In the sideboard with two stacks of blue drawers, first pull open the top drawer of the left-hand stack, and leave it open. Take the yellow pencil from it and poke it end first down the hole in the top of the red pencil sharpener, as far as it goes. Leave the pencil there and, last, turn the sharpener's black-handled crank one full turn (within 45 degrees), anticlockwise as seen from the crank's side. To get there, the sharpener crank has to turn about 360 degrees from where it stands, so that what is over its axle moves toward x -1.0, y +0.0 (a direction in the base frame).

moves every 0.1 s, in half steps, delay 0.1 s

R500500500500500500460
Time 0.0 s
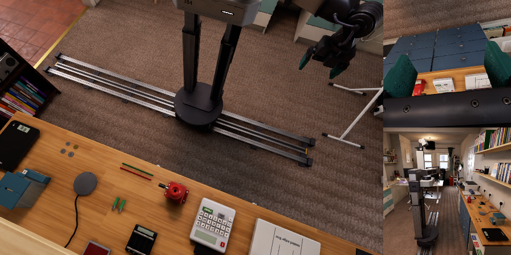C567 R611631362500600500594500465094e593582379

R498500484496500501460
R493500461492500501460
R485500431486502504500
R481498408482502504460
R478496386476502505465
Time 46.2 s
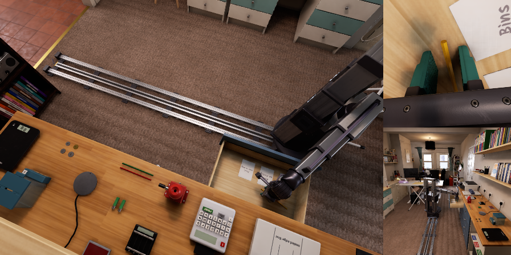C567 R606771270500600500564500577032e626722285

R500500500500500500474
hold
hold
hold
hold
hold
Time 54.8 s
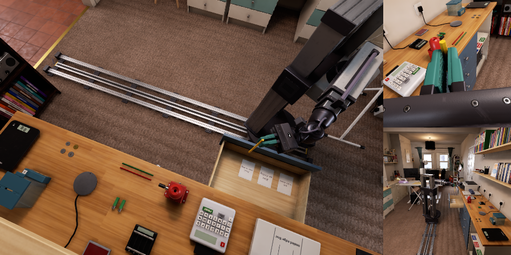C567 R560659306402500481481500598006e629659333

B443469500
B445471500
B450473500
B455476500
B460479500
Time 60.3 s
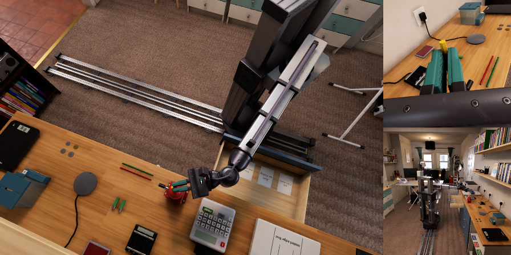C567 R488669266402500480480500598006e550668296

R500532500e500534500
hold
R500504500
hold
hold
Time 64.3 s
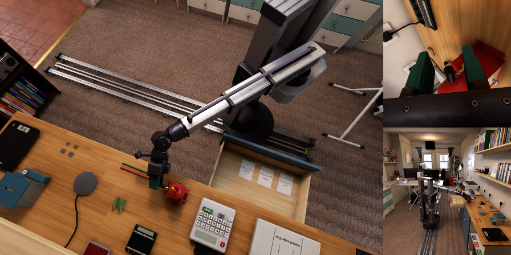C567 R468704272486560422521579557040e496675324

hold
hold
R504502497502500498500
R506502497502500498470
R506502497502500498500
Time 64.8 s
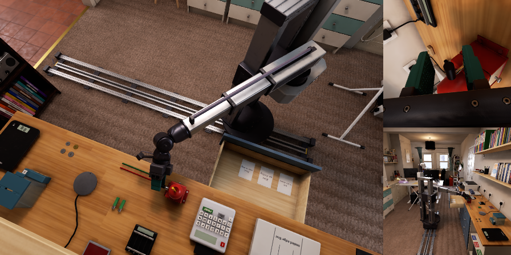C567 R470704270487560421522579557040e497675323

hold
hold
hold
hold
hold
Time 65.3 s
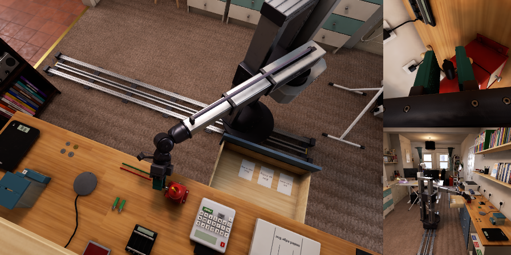C567 R471704270488561422522579558020e498675322

hold
hold
R501500504
R503500508
R504502516502500500500
R507504519504500497500
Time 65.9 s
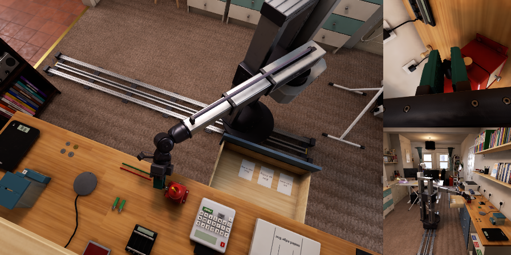C567 R471704271487561422522579558014e498675323

R507510523508500497500
R507516523512500496500
R509520521515500494500
R507526519519500493500
R506528513521500491500
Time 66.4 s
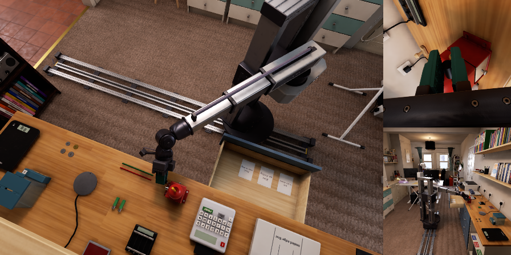C567 R473706276489566425524575562014e499675326

R504528512523500491500
R501530510527500490500
R501532506529500490507
R500530498529500488500
R499528492529500488500
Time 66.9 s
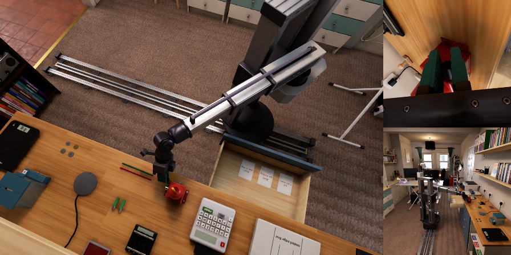C567 R474713279494578438528561574014e498674322

R499526490531500488500
R496524488533500487500
R494522483533500487500
R491518479531500490500
R491514475527500490500
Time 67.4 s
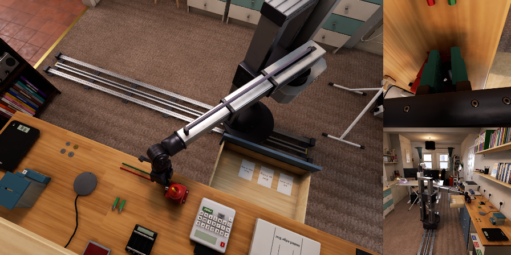C567 R474720277504593464533533588014e492674310

R490510471523500491500
R489504467
R492500471
R490496473490500503500
R490490471479500507500
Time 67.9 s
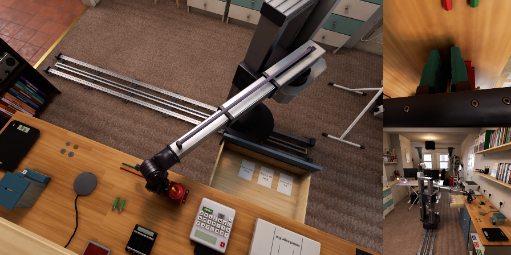C567 R471722271509597479535517592014e486675297

R490486473471500510500
R491484477469500512500
R493480479467500513500
R494476483467500513500
R494474485467500513500
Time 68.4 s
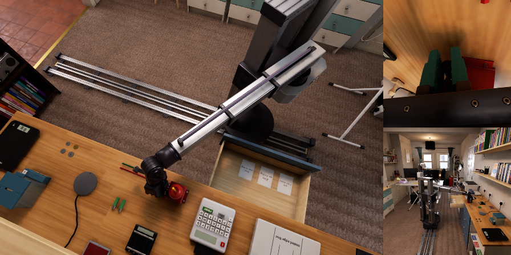C567 R469719265502591458532539586014e488674301

R497472490469500512500
R499472496471500510500
R500472500473500510500
R501472506475500509500
R503472510477500509500
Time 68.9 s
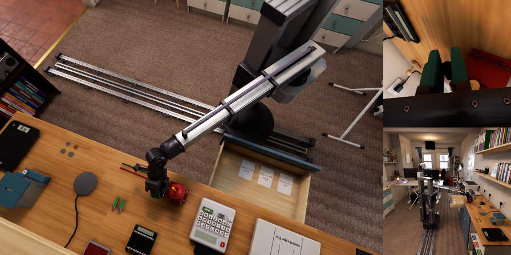C567 R468713263494578438528561574014e492674309

R506474511479500507500
R506478515483500506500
R507482519487500506500
R509484521488500504500
R507486521490500503500
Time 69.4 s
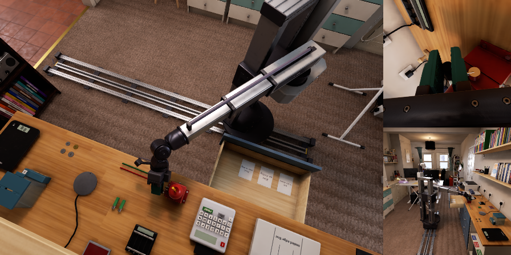C567 R469706266489565425523575561014e495674317

R507492521
R506496517
R506498515
hold
hold
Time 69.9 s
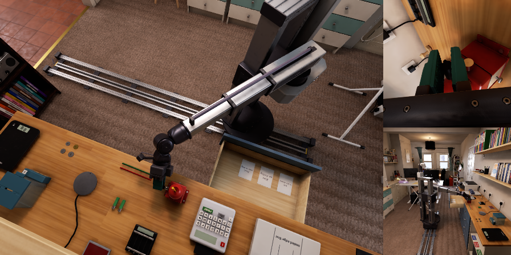C567 R471704270488561422522578558014e498674322

R500500502
hold
hold
R500498500498500500526
hold
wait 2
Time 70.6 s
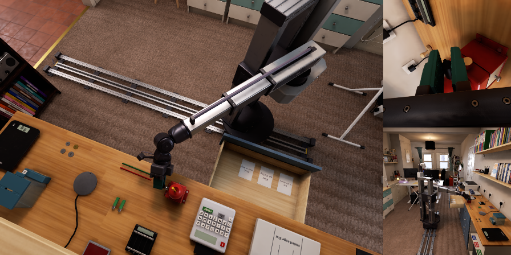C567 R471704270488561422522579558014e498674323

hold
hold
hold
hold
R493500505
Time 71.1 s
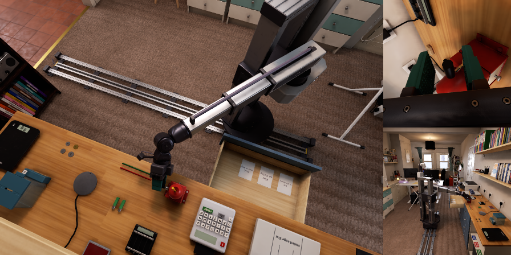C567 R471704271488561422522579558040e498674323

R482500513
R476500528500502500500
R478500545500506500500
R488500562500508500500
R502500572500510500500
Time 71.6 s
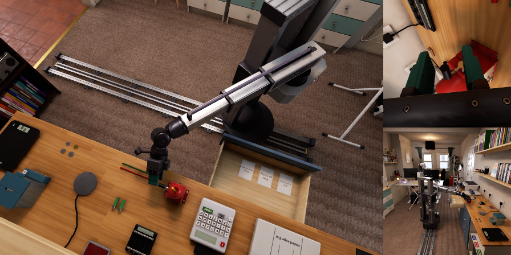C567 R467704277486561422523579557040e495674327

R508504576502510500500
R511504567502508500500
R509500551500506500500
R509500537
R503500524500504500500
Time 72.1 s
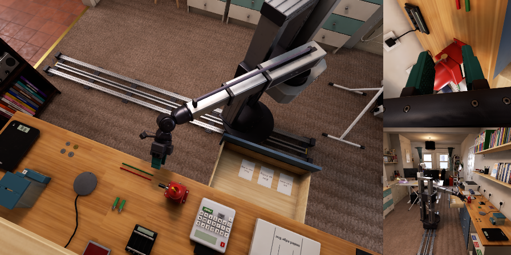C567 R469704293480561423527579556040e500674341

R500502512
hold
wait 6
R502500500
hold
hold
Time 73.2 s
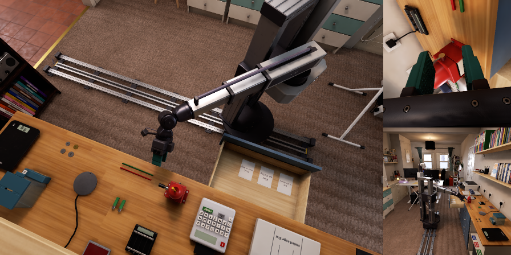C567 R469704295479561424528578555040e501674344

hold
hold
hold
hold
hold
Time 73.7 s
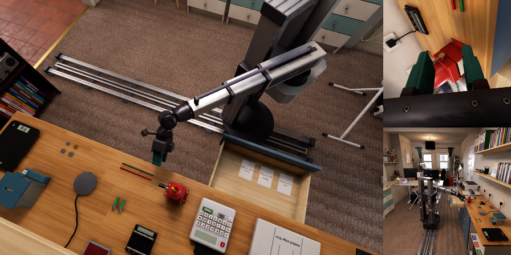C567 R469704295479561424528578555040e501674344

hold
hold
hold
hold
hold
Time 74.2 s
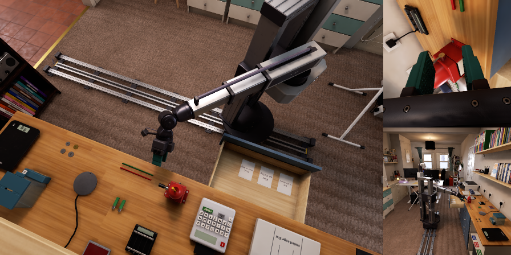C567 R469704295479561424528578555040e501674344

done
